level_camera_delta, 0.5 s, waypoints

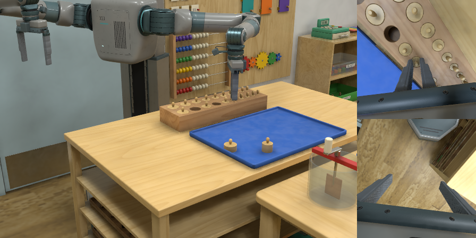R -595 414 1809, 0 100 0, 87 0 -50, 128. L 232 588 1824, 0 100 0, -4 0 100, 19. Base. Camera 1432, 0 35 94, 100 1 0

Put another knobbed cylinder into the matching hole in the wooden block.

R500500500 L502441488500500500500 B500500500
